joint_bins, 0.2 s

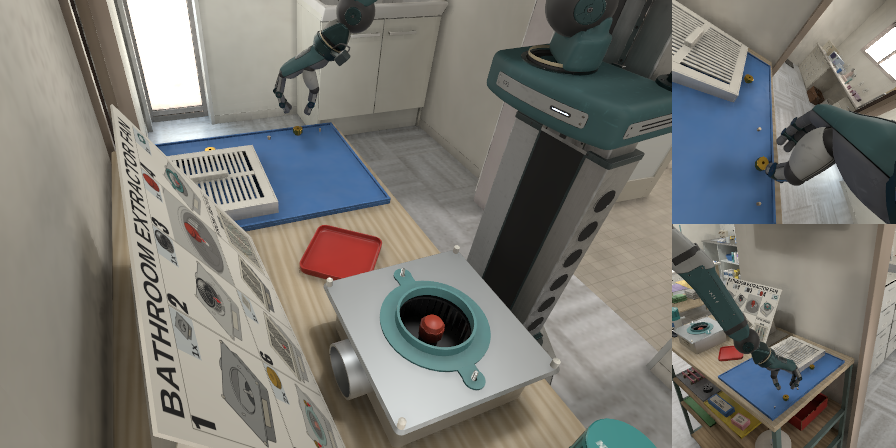R joints 37 35 122 -14 0, 480 -298 75, 0 0 -100, 80 -60 0, 31, tips 15 24 124, 21 70 125, 4 69 125. Torso joints 713. Base. Camera 837 544 496, -38 -67 -64, -89 45 5

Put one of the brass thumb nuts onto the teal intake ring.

128 137 126 120 128 82 128 128 128 128 128 128 128 128 128 128 128 128 128
